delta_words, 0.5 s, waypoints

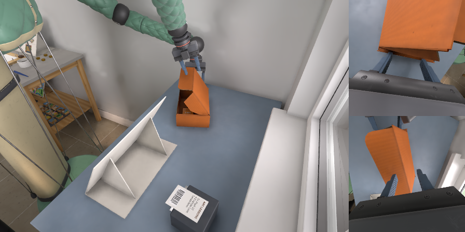R 67 451 870, 32 95 -3, 94 -32 -9, 52. L 93 607 1003, -4 91 -42, -100 0 10, 75. Base. Camera 700, -2 64 77, 100 4 0

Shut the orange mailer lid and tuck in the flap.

R left 12 down 24 away 1 L left 1 down 13 near 3 tipaway 0 B500500500
